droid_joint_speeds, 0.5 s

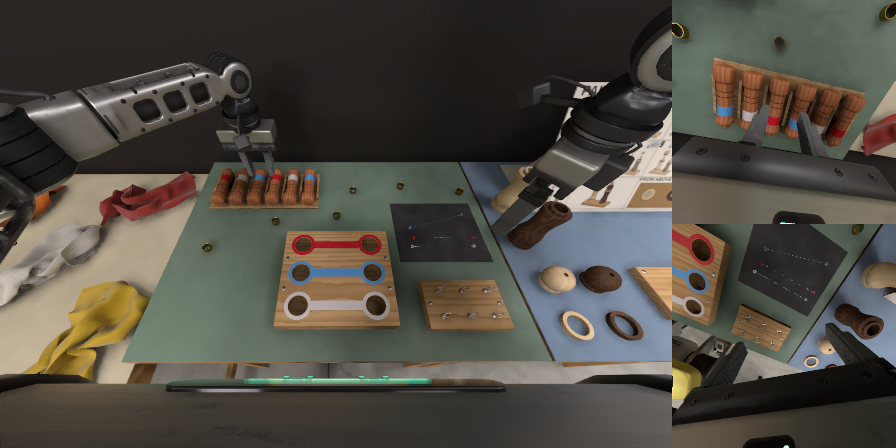R joints 84 74 -73 126 95 -100 12, 339 -291 212, 0 0 -100, 65 -76 0, 110. L joints 80 31 -85 71 82 -87 -140, 542 186 106, -1 0 -100, 0 100 0, 39. Torso joints 473. Base. Head 0 55. Camera 112 0 485, 57 0 -82, 0 -100 0

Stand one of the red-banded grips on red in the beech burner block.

[0.00, 0.00, 0.00, 0.00, 0.00, 0.00, 0.00, 0.00, -0.05, -0.40, 0.01, -0.76, -0.03, 0.11, -0.36, 0.64, 0.000, 0.000, 0.000, 0.000, 0.00, 0.00]
